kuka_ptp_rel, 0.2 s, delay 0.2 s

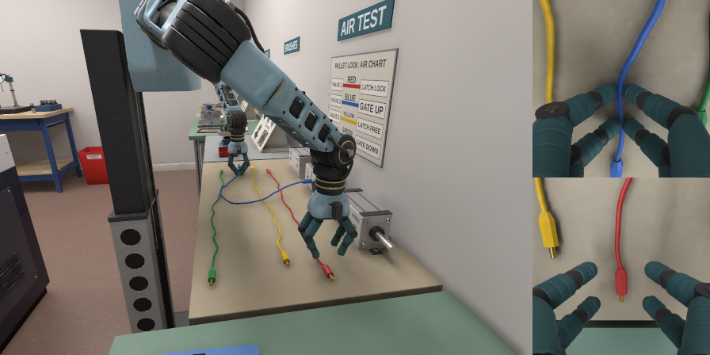R joints 51 74 -90 96 73 -54 27, 380 -404 58, 0 0 -100, 100 1 0, 41, tips 19 -29 131, 19 28 131, -19 28 131, -19 -28 131. L joints 58 70 -119 119 40 -49 69, 249 289 17, 0 0 -100, -100 4 0, 4, tips 19 8 132, 19 -12 131, -19 -8 131, -19 9 132. Torso joints 920. Base. Camera 155 -936 418, 16 93 -33, 98 -17 0

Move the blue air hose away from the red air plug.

R: GRIP(41.0)
L: GRIP(41.6)
L: SET_index({index_x 0.0, index_y 1.0, index_z 0.7})
L: SET_middle({middle_x 0.0, middle_y 1.5, middle_z 0.0})
L: SET_ring({ring_x 0.0, ring_y -1.1, ring_z 0.4})
